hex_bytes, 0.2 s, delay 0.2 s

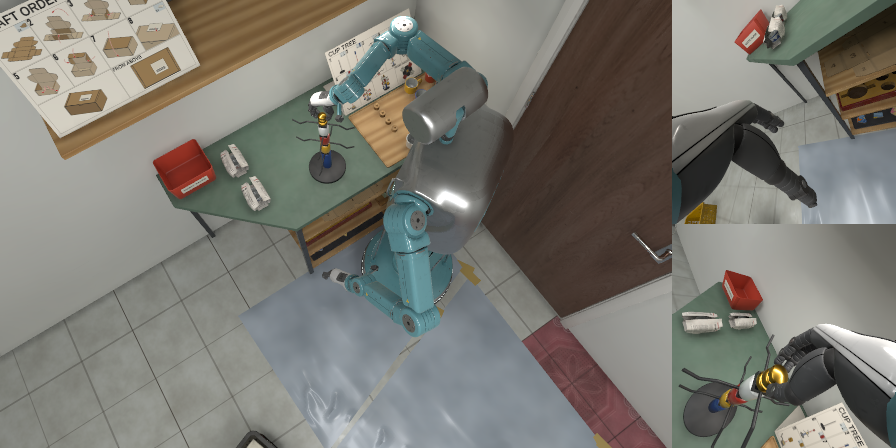R -96 1419 960, -1 100 1, -90 -1 45, 27, tips 15 25 125, 25 67 125, 6 67 125. L -40 1785 448, 0 100 0, 89 0 -46, 96, tips 15 12 123, 21 -106 124, 4 -106 125. Base. Camera 2586, -3 93 36, 100 3 0

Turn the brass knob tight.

8047F87F67EF7EF3469D78057C380080184080180083D800800800800800800800000800800800800800800800800800800800800
